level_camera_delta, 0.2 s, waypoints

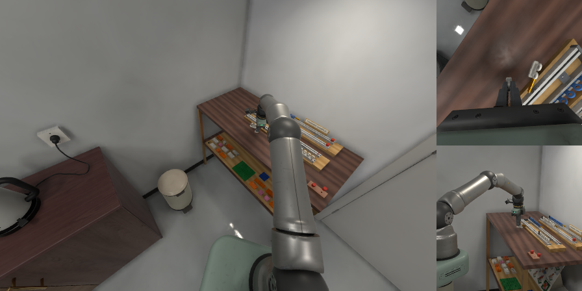R 250 675 723, 0 99 14, 12 -14 98, 4. Base. Camera 1544, 0 75 66, 100 0 0

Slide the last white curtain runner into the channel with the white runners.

R540493465497512501496
